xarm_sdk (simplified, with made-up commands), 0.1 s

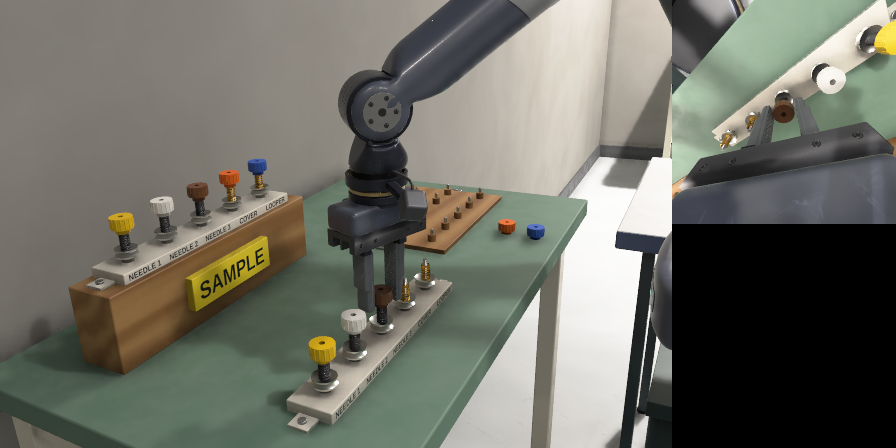R 447 320 64, 0 0 -100, 34 94 0, 33. Base. Camera 123 930 410, 50 -80 -35, -86 -51 -5
arm.set_servo_cartesian([447.2, 320.5, 64.3, 180.0, 0.2, 160.0])
arm.set_gripper_position(256)
base.move(0.0, 0.0, 0.0)

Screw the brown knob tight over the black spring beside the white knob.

arm.set_servo_cartesian([447.4, 320.4, 64.2, 180.0, 0.2, 159.9])
arm.set_gripper_position(148)
base.move(-0.1, 0.0, 0.0)
